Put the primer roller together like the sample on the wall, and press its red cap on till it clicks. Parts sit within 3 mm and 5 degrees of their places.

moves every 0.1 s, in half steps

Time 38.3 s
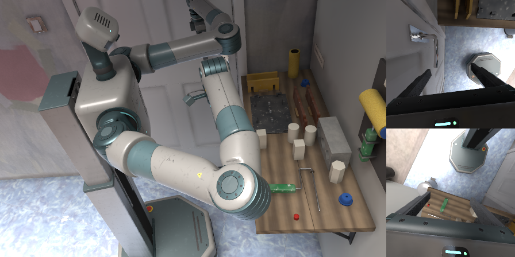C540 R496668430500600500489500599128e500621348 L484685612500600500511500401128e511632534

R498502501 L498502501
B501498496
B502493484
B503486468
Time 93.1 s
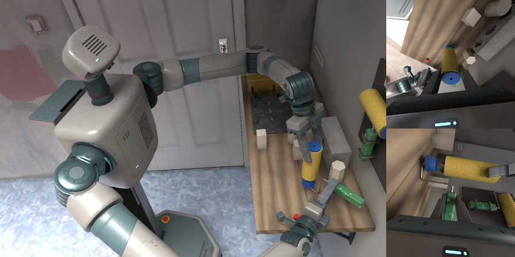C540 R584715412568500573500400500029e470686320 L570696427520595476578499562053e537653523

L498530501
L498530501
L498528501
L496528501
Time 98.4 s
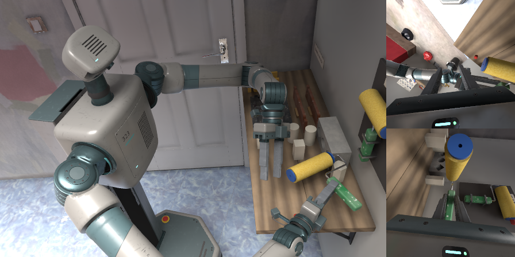C540 R580709406573505568510401497023e463687313 L529692407485574435570554546054e531672528

R475488466510522539500 L474528498462474526500
R475492466511522541500 L479534498463472524500
R472492465511524541500 L483536499465472523500
R472490463511524541500e464546507 L485536500465470523500
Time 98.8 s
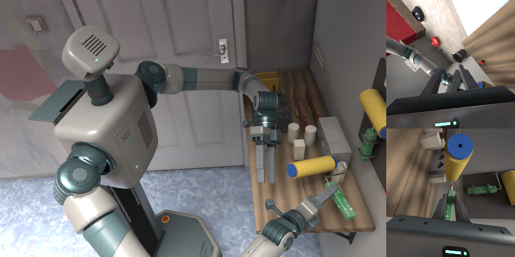C540 R576707401578520559532406489023e455695311 L526697407487558419555572543054e521685539

R472492463509526541500e475532508 L485536500466470525500
R472492465509526541500e487516506 L486536502464470526500
R470494472509526541500e498508507 L486536502464470526500
R468494477510526539500e506502506 L489536504463470524500
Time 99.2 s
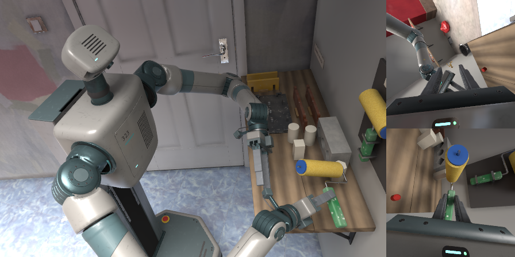C540 R572706395579536549551417478023e451699312 L524703407494539408537586535054e509696548

R465496482510526539500 L489536504465470523500
R462498487510526539500 L489534504465470523500
R462498491509526541500 L489534504465470523500
R460498498509526541500 L489534505465470523500
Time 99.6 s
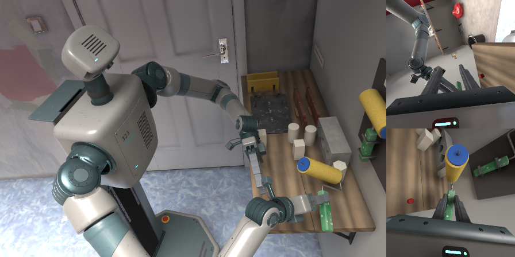C540 R566706393576552540564432466023e453699313 L522708407506521402520596522054e495707553

R457498503509526541500 L490536507465470523500
R454500508510528539500 L490536507465470523500
R452500513508528539500 L492534507469472522500
R451500517508528539500 L493528504474478518500
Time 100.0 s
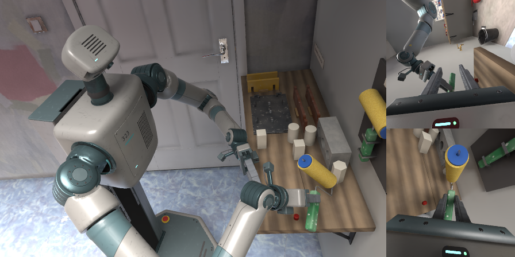C540 R559706394568566532572449452023e459697316 L521713408520505402504600506054e479718553

R448500522508528539500 L497520503483484512500
R447502525508528539500
R446504529508528539500
R443504532508528539500
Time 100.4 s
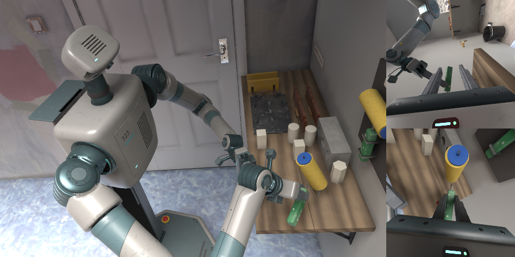C540 R551707398556579525572468439023e466694322 L521715409525500403501600500054e472723552

R443502532508530539500
R441500533508530539500e546476540
R442500535508528539500e545464530
R443502532509528537500e539454517
